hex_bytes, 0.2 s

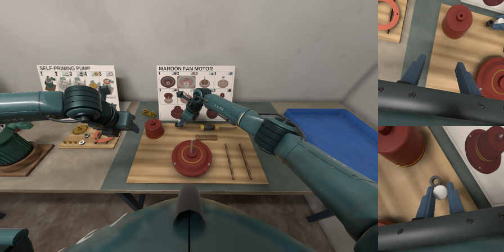R -42 476 508, -46 87 16, 34 0 94, 22. L -224 351 335, 1 88 47, 100 0 -2, 56. Base. Head 0 45. Camera 1337, 0 70 71, 100 0 0

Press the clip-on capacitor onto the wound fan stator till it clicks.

86E7486048098037E6E668008008008008008007D0800800800800800
